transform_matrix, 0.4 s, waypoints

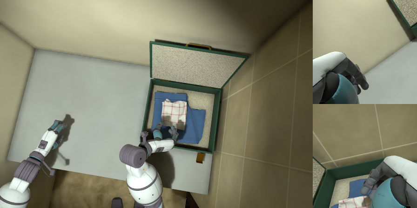R 679 -312 254, 68 -15 -71, -41 -89 -21, 38, tips 21 29 153, 30 87 155, 6 88 154. L 676 238 142, 40 -14 -91, -86 29 -42, 46, tips 21 -25 153, 30 -90 154, 6 -91 155. Base. Camera 629 -265 1330, 15 0 -99, -2 -100 0
right matrix: 0.604 -0.408 0.685 0.679 -0.432 -0.889 -0.148 -0.312 0.669 -0.207 -0.714 0.254; gripper: 0.038; thumb: 0.021 0.029 0.153; index: 0.030 0.087 0.155; middle: 0.006 0.088 0.154
left matrix: -0.317 -0.859 0.402 0.676 -0.948 0.287 -0.136 0.238 0.001 -0.424 -0.906 0.142; gripper: 0.046; thumb: 0.021 -0.025 0.153; index: 0.030 -0.090 0.154; middle: 0.006 -0.091 0.155
base: 0.000 0.000 0.000

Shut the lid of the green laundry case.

right matrix: 0.731 -0.051 0.680 0.728 0.035 -0.993 -0.112 -0.299 0.681 0.106 -0.724 0.316; gripper: 0.039
left gripper: 0.045; thumb: 0.022 -0.024 0.153; index: 0.029 -0.091 0.155; middle: 0.006 -0.090 0.154
